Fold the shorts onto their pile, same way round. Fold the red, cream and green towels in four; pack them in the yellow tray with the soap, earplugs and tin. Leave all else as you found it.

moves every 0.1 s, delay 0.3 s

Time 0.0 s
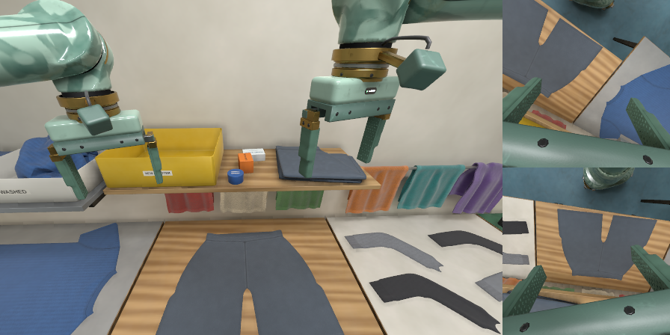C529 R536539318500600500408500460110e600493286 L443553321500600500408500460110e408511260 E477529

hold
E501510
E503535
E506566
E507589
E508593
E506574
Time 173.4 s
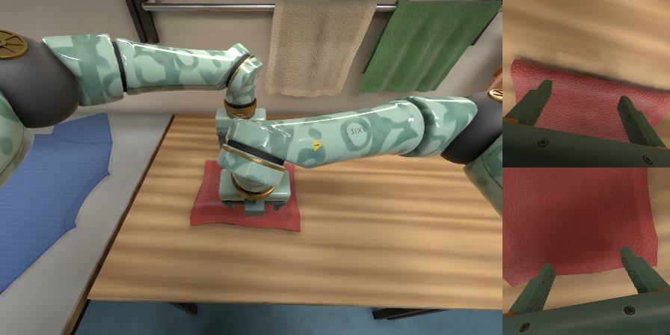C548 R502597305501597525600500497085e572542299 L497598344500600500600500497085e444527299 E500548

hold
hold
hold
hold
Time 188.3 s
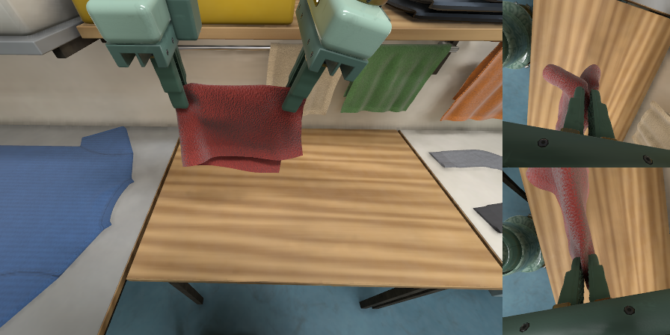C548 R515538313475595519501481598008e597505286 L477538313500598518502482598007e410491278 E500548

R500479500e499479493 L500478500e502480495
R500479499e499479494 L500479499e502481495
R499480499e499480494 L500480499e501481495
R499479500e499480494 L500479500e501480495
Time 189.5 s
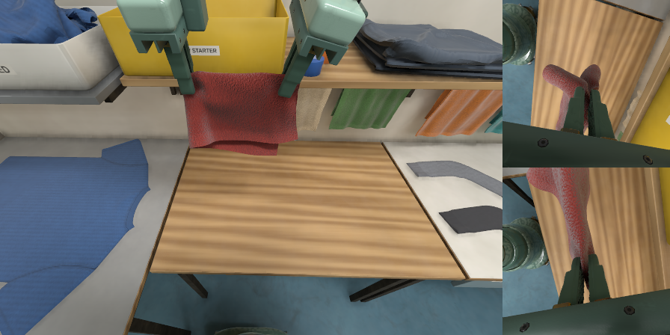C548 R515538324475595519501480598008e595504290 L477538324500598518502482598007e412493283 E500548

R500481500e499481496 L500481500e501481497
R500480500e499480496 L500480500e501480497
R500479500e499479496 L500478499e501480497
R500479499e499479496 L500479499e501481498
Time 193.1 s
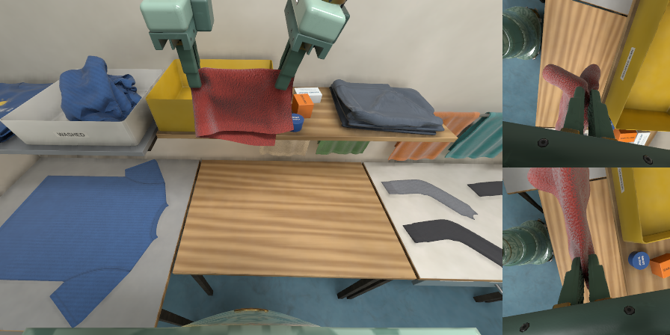C548 R515541334475595518501482598008e592506294 L477541335500599517502483598007e415497289 E500548

B514500508
B519500509
B522500511
B524500512
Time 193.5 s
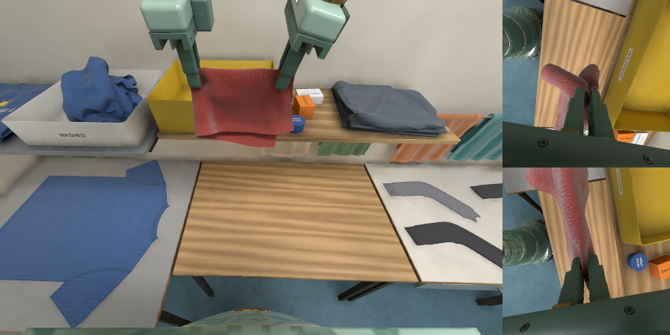C548 R515541334475595518501481598008e592506295 L477541335500598517502483598007e415497290 E500548

B524500512
B522500511
B519501510
B516501509
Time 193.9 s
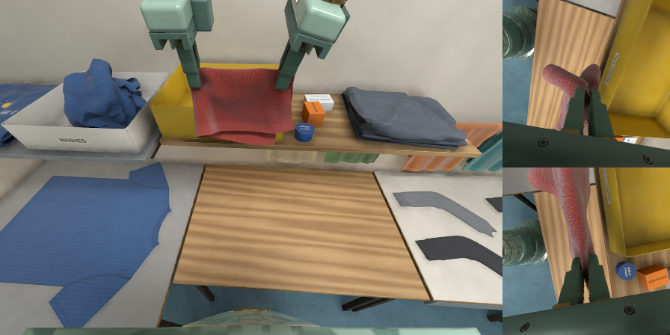C548 R515541334475595518501482598008e592506294 L477541335500598517502483598007e415497289 E500548

B512500506
B506500503
hold
hold
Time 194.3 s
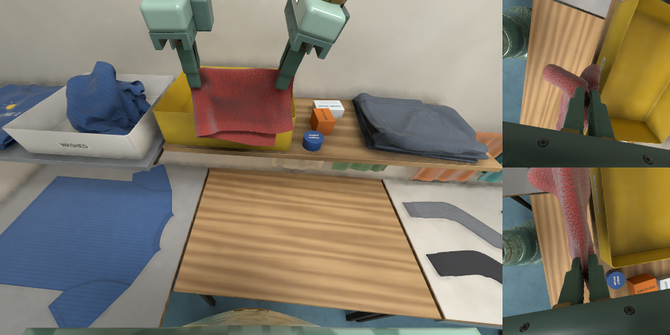C548 R515541334475595518501482598008e593506294 L477541334500599517502483598007e415497289 E500548

L500499497500499500500
hold
hold
L500499501
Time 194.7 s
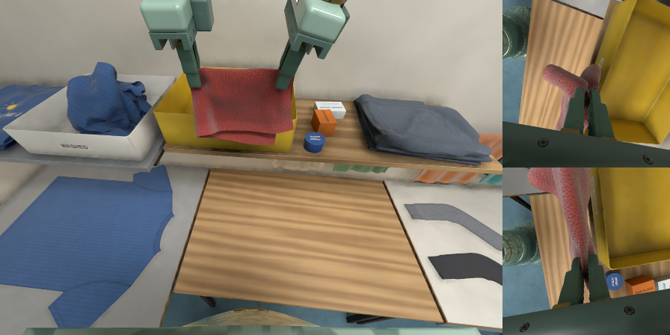C548 R515541334475595518501481598008e592506294 L477541335500598517502483598007e415497290 E500548

hold
hold
hold
hold
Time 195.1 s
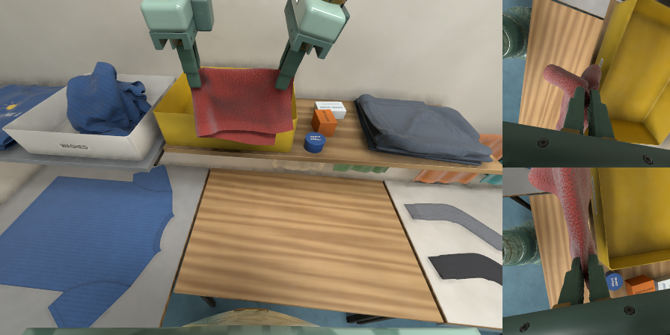C548 R515541334475595518501482598008e592506294 L477541335500599517502483599007e415497289 E500548

hold
hold
hold
hold
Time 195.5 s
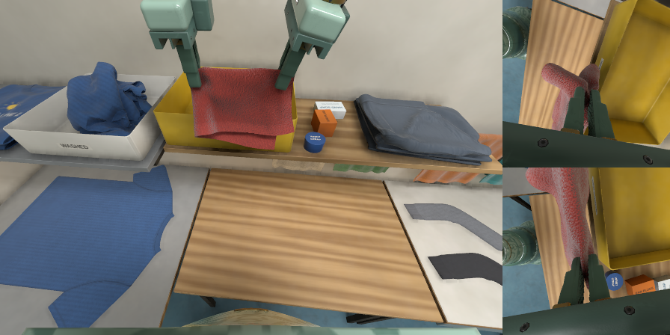C548 R515541334475595518501482598008e592506294 L477541335500599517502483599007e415497289 E500548

hold
hold
hold
hold
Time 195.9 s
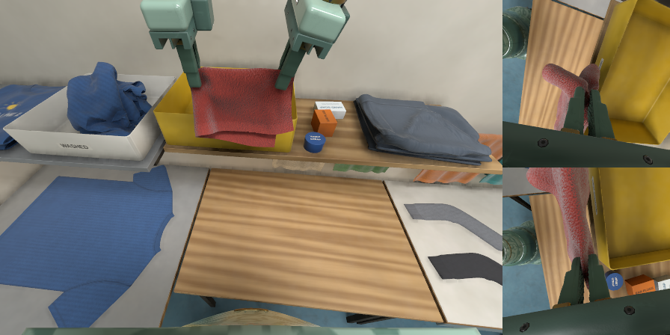C548 R515541334475595518501481598008e592506294 L477541335500599517502483599007e415497289 E500548

hold
hold
hold
hold
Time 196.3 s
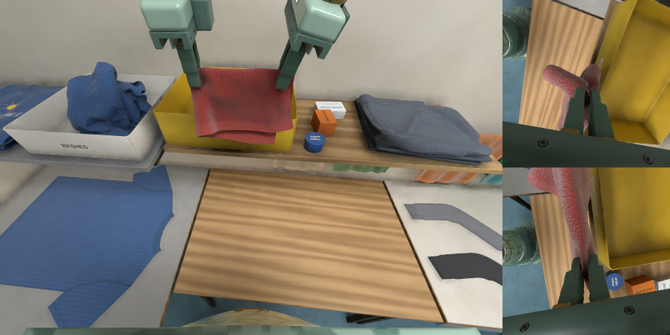C548 R515541334475595518501481598008e592506294 L477541335500599517502483599007e415497289 E500548

hold
hold
hold
hold
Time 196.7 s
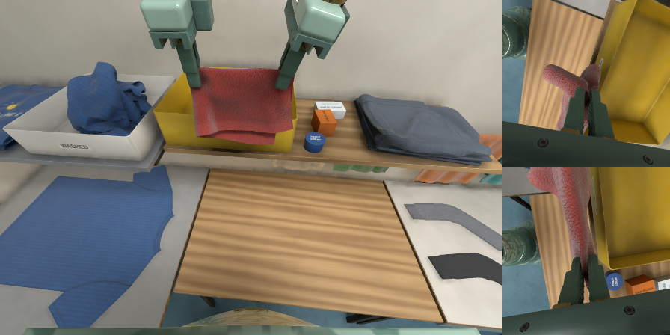C548 R515541334475595518501481598008e592506294 L477541335500599517502483599007e415497289 E500548

hold
hold
hold
hold
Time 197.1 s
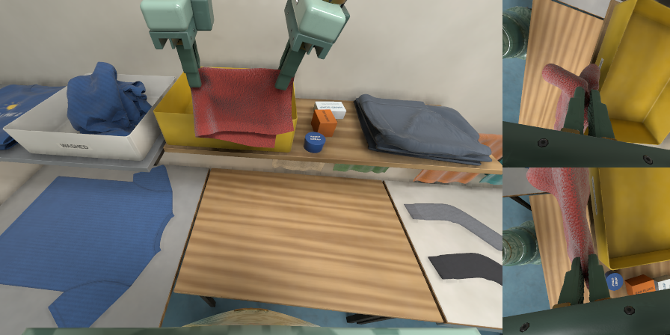C548 R515541334475595518501481598008e592506294 L477541335500599517502483599007e415497289 E500548

hold
hold
hold
hold
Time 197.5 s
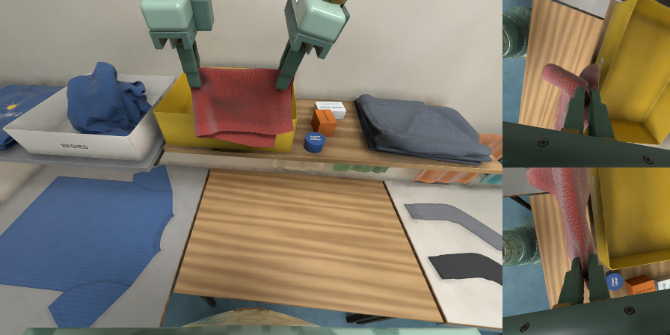C548 R515541334475595518501481598008e592506294 L477541335500599517502483599007e415497289 E500548

hold
hold
hold
hold
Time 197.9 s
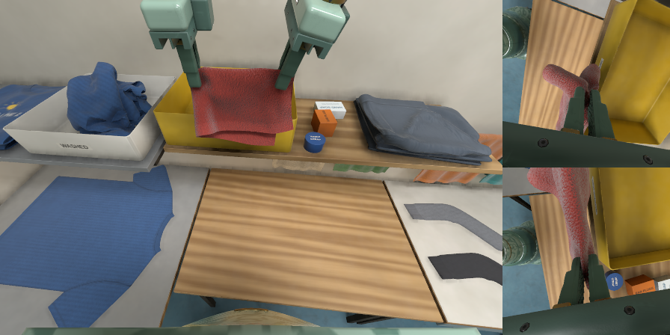C548 R515541334475595518501481598008e592506294 L477541335500599517502483599007e415497289 E500548

hold
hold
hold
hold
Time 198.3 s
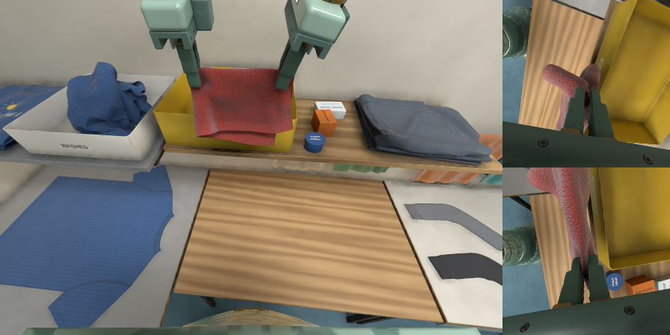C548 R515541334475595518501481598008e592506294 L477541335500599517502483599007e415497289 E500548

hold
hold
hold
hold
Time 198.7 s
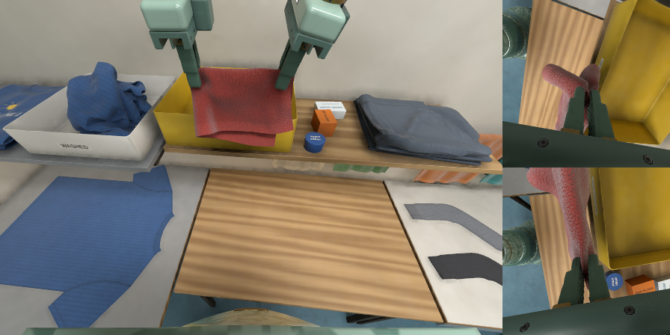C548 R515541334475595518501481598008e592506294 L477541335500599517502483599007e415497289 E500548

R498497502501500500500 L498497503501500500500
R496495505502501500500 L496495507502500500500
R494492509504501500500 L494492512504501500500
R492489513505502500500 L493489517505502499500
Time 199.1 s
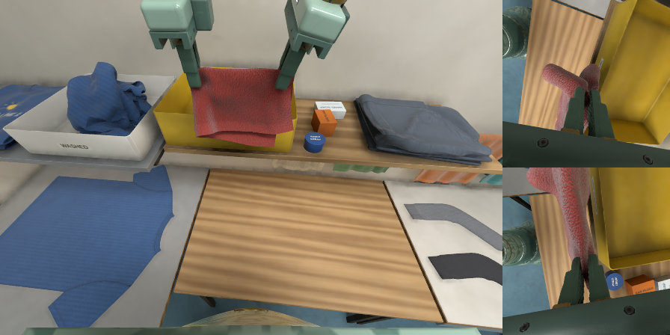C548 R515541334475595519502481598008e592506294 L477541335500598517502483598007e415497289 E500548

R491488517506502499500 L491488521506502499500
R490489520506503499500 L490489524506502500500
R491491522507503500500 L491491525507502500500
R492494523507502500500 L494494526507502500500
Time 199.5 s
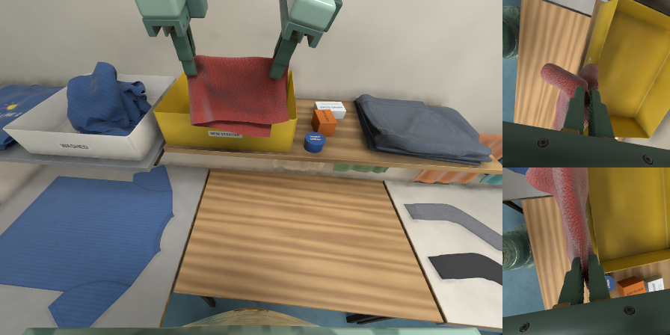C548 R512537340476594525504475597008e587504295 L474537342502597524505476597007e414496289 E500548

R493497524507501500500 L495497527507501499500
R494499526507500500500 L495499527507501499500
R494501527507500500500 L494501528507500499500
R494501528507500500500 L494502529507500500500
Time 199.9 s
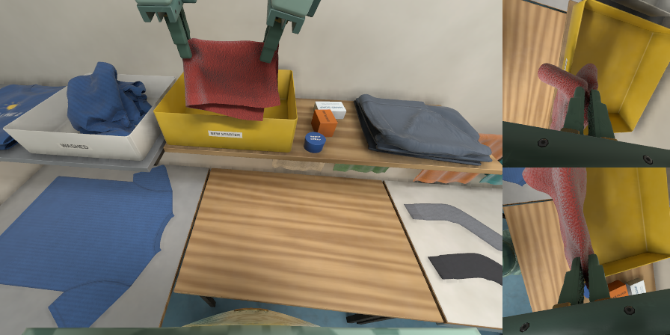C548 R508534350477591534507467594008e581502296 L471534353502595532507468594007e415497290 E500548

R494501529506500500500 L496501529506500500500
R496502530506500500500 L497502530506500499500
R497502530507500500500 L497503530507500499500
R497503530507500500500 L497503529507500499500
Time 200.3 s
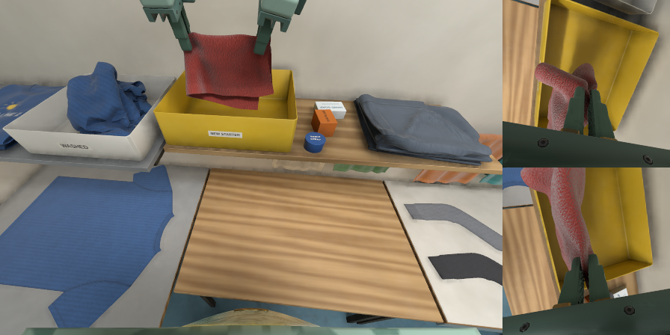C548 R506535362478588542507459591008e576504298 L468535366503592540508460591007e418500293 E500548

R497503530507500500500 L498503528507500500500
R498503528507500499500 L499504527507500500500
R500504527507500499500 L501504526507500499500
R501505526507500500500 L502505525507500499500
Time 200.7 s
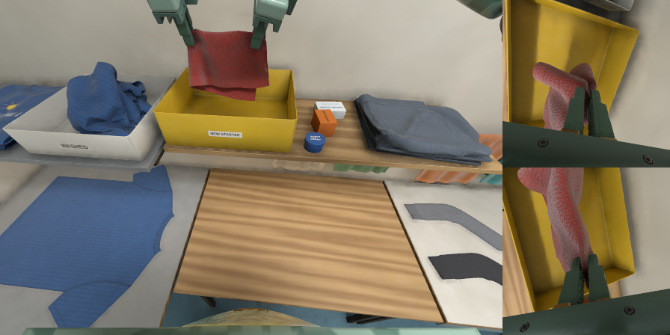C548 R505537375478584549507451587008e569508301 L467537378504588547507453588007e422504296 E500548

R502507525508500500500 L503507525508500499500
R502510525508500500500 L502510525509500499500
R501513525508500500500 L502513524509500499500
R501516524508500500500 L503516524508500499500
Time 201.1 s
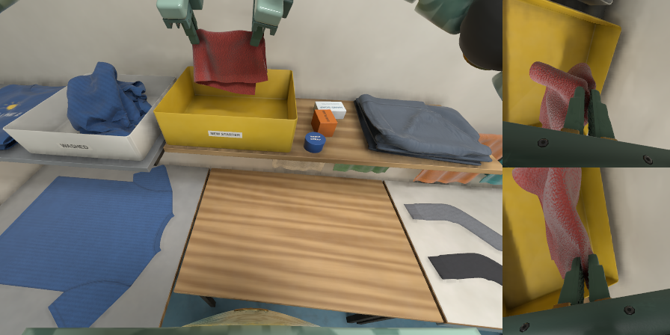C548 R505539386479580557506443582008e564512303 L467539389505583555507445583007e427509300 E500548

R501517523508500500500 L502518523508499499500
R502518521508500500500 L503519521509500499500
R502519518508500500500 L502519519509500500500
R501520516508500500500 L501520516508500500500
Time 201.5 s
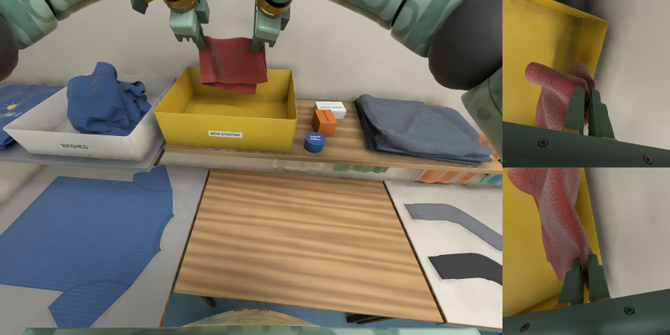C548 R506546397479573565506435576008e561518305 L468546400505577564506436577007e430516303 E500548

R501521513507501499500 L501521513506500499500
R501522511505501499500 L501522511505500499500
R500522508503500500500 L501522508
R500519506 L501519506502500500500
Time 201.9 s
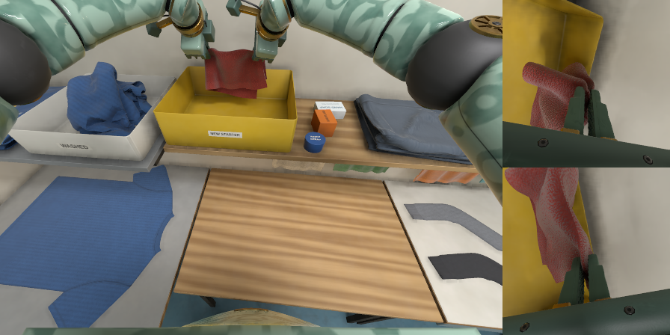C548 R507555404480566572505427568008e561525307 L469555407506570571506429570007e431523305 E500548

R501514504502500500500 L501514504502500500500
R500510501502500500500 L501510501502500500500
R500505500 L500505500
hold
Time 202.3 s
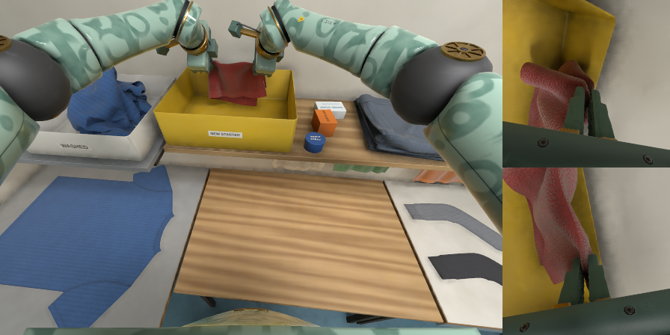C548 R507564407480564574505425566008e559531307 L469564410506568573506427568007e432529306 E500548

R500499499501500500500
hold
hold
hold
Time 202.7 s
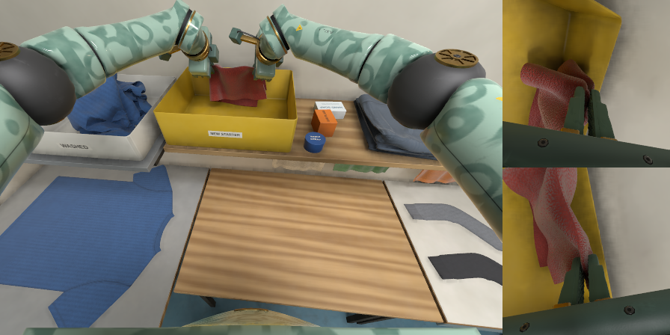C548 R507566407480564574505425566008e560532307 L469566411506567574506426567007e432530306 E500548

hold
hold
hold
L500499499501501500500
